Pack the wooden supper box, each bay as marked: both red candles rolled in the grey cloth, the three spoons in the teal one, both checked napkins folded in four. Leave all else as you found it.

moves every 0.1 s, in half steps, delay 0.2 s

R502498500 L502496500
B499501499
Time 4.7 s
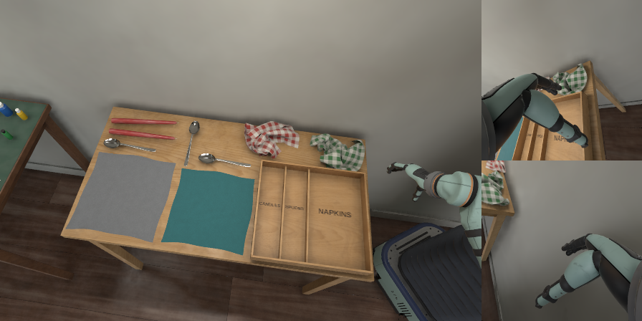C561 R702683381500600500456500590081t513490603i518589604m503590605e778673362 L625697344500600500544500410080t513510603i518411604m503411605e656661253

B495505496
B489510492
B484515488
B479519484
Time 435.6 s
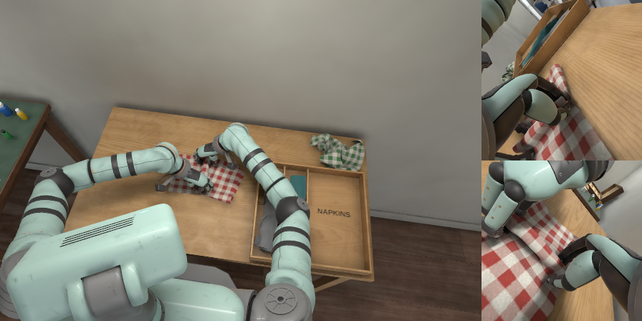C561 R479740380499600500401499513027t513520604i517560605m504560605e542693319 L475741354501600500401501513002t514463600i517450603m504445603e385689334

Lt500504501i500498501
Rt500504500i500498500m500499500 Lt500504501
Rt500513498i499492498m500497499
Rt501521495i499487497m500494498 Lt500503501i500498501
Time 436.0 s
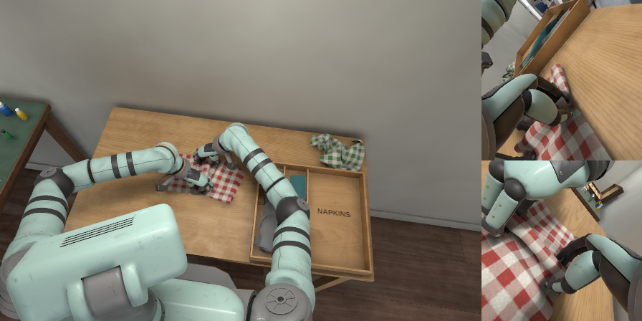C561 R479740380499600500401499513034t513515604i518562605m504560605e542693319 L475740354501600500401501513009t513470603i517448604m504446604e385689334

Rt501521495i499487497m500494498 Lm500500501
Rt501512498i500493499m500495500 Lt500503501
Rt500501501i500499501m500498501
Rt499495503
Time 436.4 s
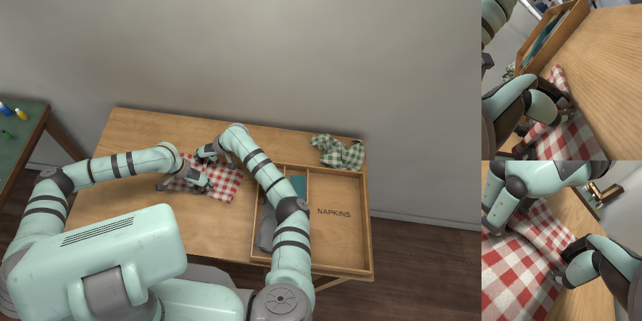C561 R479741380499600500401499513004t514535600i517549602m504554603e542694319 L475740354501600500401501513011t513471603i517447605m504446605e385689334

Rt499494502i500502501m500499501
Rt499495502i500502501m500499501
Rt500495501i500503501
Rm500500501
Rt500495501
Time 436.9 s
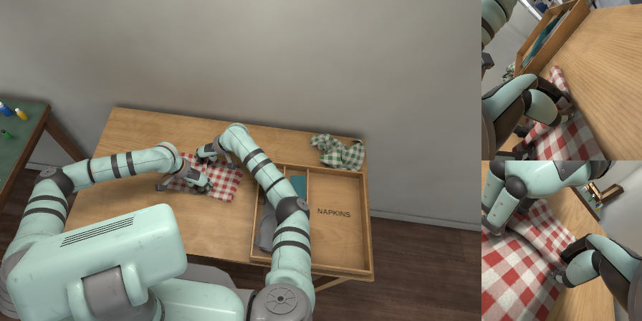C561 R479740380499600500401499513008t513530602i517550604m504552604e542694319 L475740354501600500401501513012t513471604i517447605m504446605e385689334

Ri501503501
hold
Rt500497501m500501501
Rt500504500i500498500m500498500 Lt500495499i500503499m500502499
Rt501514496i499491498m500495499 Lt501485495i500509497m500505498
Rt503523490i499485494m500492497 Lt503476490i500515494m500508497
Rt503521490i499486494m500492497 L500500498t503478489i500514494m500508497
Rt502518491i500487495 Li499513495
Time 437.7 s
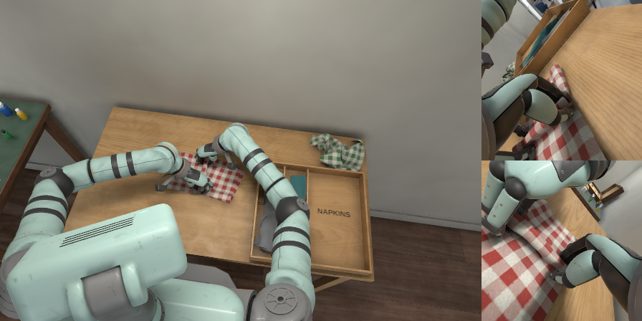C561 R479740380499600500401499513001t513534602i517547603m504549603e542694319 L475740354501600500401501513001t513465602i517452603m504449604e385689334

Lm500506498
R500498498t502519491m501494498 Lt502480490i499514494
Rt502520490i497487494m501493498 Li500515494m500506498
Ri496486494 L500498498i500516494m501506498
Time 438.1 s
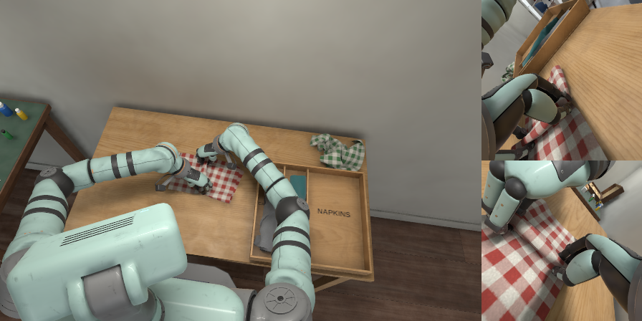C561 R479740380499600500401499513000t514535601i520546604m503547603e542694319 L475740354501600500401501513000t513464602i516451604m503452603e385689334

Rt502520490m500493497 L500498498t503479489m501507497
Ri501485493 Li500516493
R502498498i503485493m500493497 Lt503478489i500516493
hold
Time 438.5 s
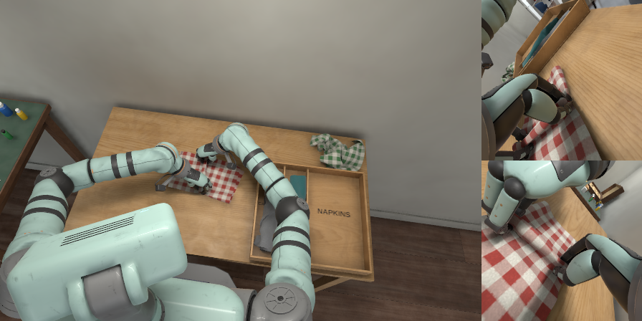C561 R479740380499600500401499513000t511536602i514546604m504545604e542694319 L475740354501600500401501513000t513464602i516452604m504453603e385689334

L500498498m500507497
Rt505521490i503484493
hold
Li503517493
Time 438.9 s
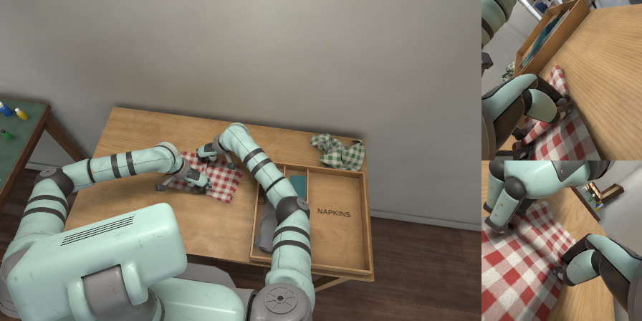C561 R479740380499600500401499513000t512536602i514546604m504546604e542693319 L475740354501600500401501513000t511464602i514452604m504453604e385689334

Rm500492496
Rt504522489i502483492
Lt505477488
hold
Rt503522489
Rm502492497
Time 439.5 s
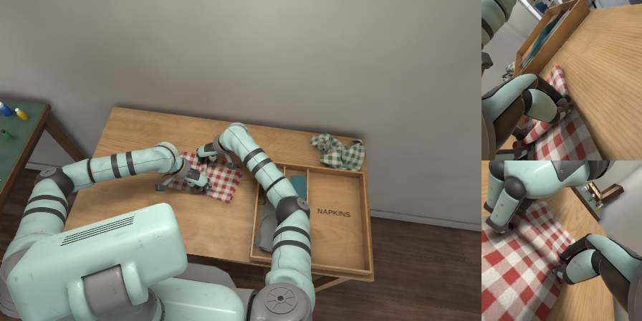C561 R479740380499600500401499513000t514536602i518546605m502545604e542693319 L475740354501600500401501513000t512464603i514452604m504453604e385689334

hold
R500496496 L500496498
R500492496t502522488i498482492m500492496 L500492498
R500488498 L500486498m500507497
R500484498 L500482498
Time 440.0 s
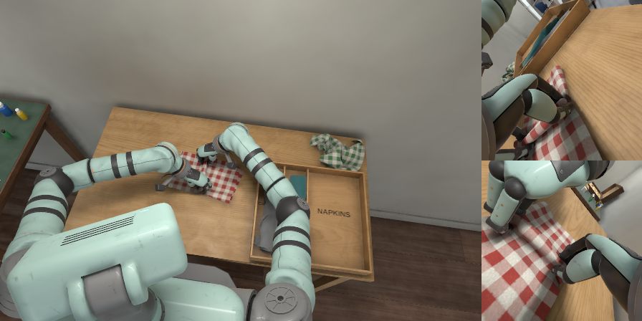C561 R479740380499600500401499513000t514537602i519547605m505545605e543693319 L475740354501600500401501513000t512464603i514452605m504453604e385689334

R500480496m500491496 L500482498
R500478498t503523488i499481491 L500480498
R500476498 L500474498
R500472498 L500470498
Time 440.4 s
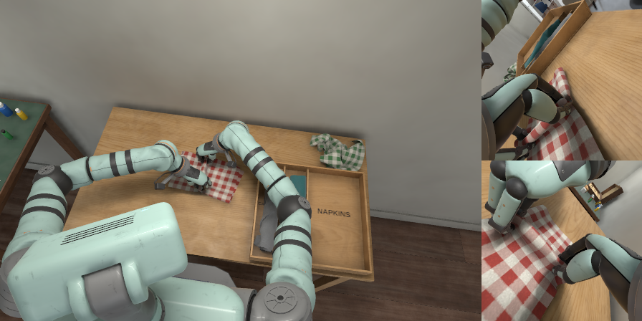C561 R479737380499600500401499513000t513536603i517546605m503544605e544692319 L475737354501600500401501513000t512464603i514452605m503454604e384687335

R500464498t503524487 L502466498
R500458498 L502460498
R500452498 L500452498
R500448498 L500448498
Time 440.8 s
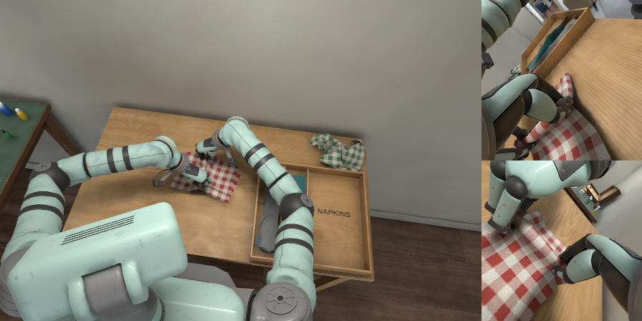C561 R479731380499600500401499513000t513536603i517546605m503543605e545690320 L475731355501600500401501513000t512464603i514452605m503454604e384684336

R500444496 L500446496
R500442498 L500442498
R500442498 L502442498
R500442498 L502442498
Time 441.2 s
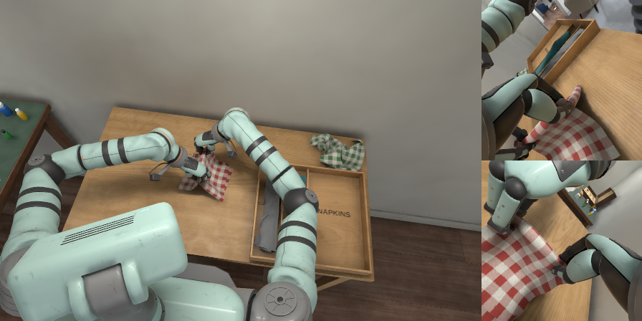C561 R479719380499600500401499513000t513536603i517546605m503543605e547683323 L475719354501600500401501513000t512464603i514452605m503454604e382675338

R500444498 L500442498
R500446496 L500446498
R498450496 L502452498
R500456498 L500456498
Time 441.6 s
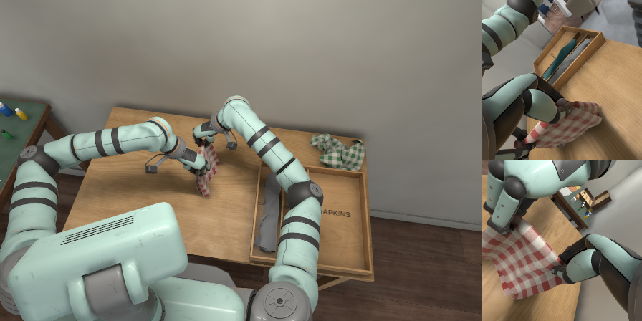C561 R479707380499600500401499513000t513536603i517546605m503543605e548677325 L475707355501600500401501513000t512464603i514452605m503454604e382668340

R500462498 L500462498
R500470498 L500470498
R500480498 L502480498
R500490498
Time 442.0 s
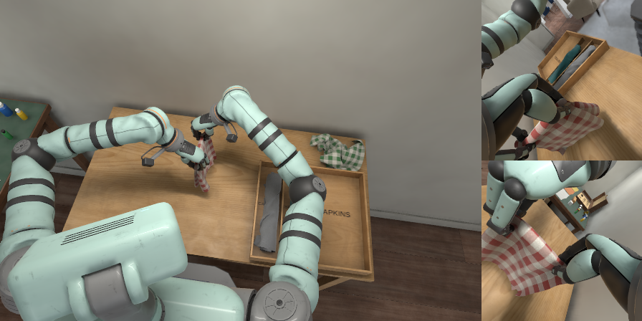C561 R479698380499600500401499513000t513536603i517546605m503543605e548672326 L475698355501600500401501513000t512464603i514452605m503454604e383663341

L500496496
hold
hold
hold
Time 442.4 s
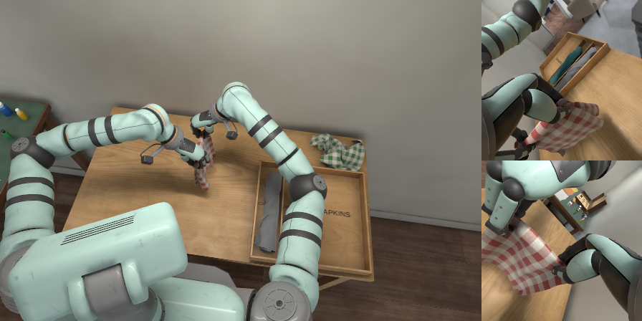C561 R479697380499600500401499513000t513536603i517546605m503543605e548671326 L475697354501600500401501513000t512464603i514452605m503454604e383662341

hold
hold
hold
hold
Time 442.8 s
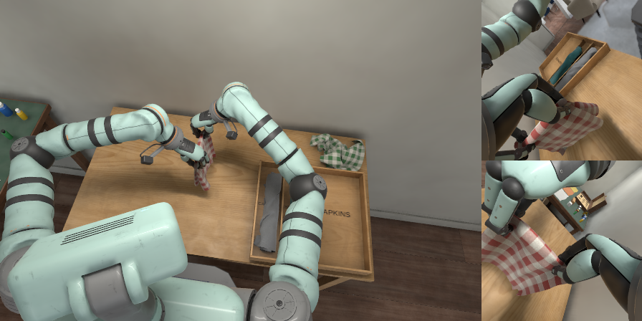C561 R479697380499600500401499513000t513536603i517546605m503543605e548671326 L475697354501600500401501513000t512464603i514452605m503454604e383662341

hold
hold
hold
hold
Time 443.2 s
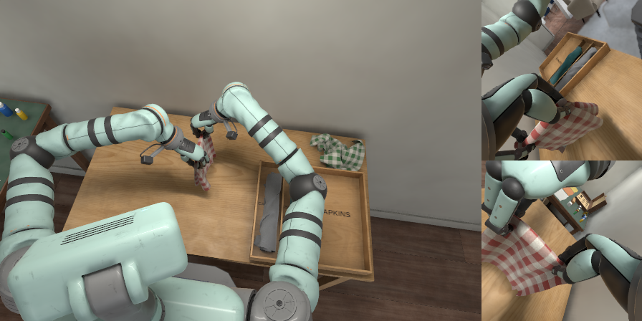C561 R479697380499600500401499513000t513536603i517546605m503543605e548671326 L475697354501600500401501513000t512464603i514452605m503454604e383662341

hold
hold
hold
hold
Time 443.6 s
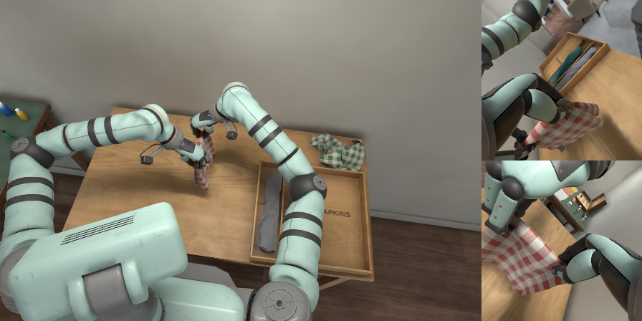C561 R479697380499600500401499513000t513536603i517546605m503543605e548671326 L475697354501600500401501513000t512464603i514452605m503454604e383662341

R511492493 L510492495
R519486490 L519486492
R527482488 L525484488
R531482487 L529482487
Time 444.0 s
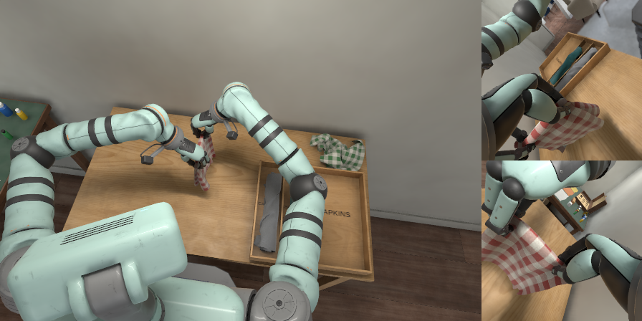C561 R480696380499600500401499513000t513536603i517546605m503543605e549671326 L476696354501600500401501513000t512464603i514452605m503454604e383662342

R531480487 L531480487
R529480487 L529480487
R525482488 L525482488
R519486492 L519486492
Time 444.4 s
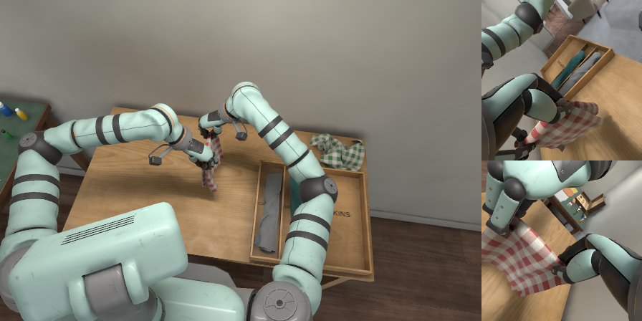C561 R487692377499600500401499513000t513536603i517546605m503543605e556670324 L483692352501600500401501513000t512464603i514452605m503454604e390659344

R509492495 L509492495
L502496496
hold
hold
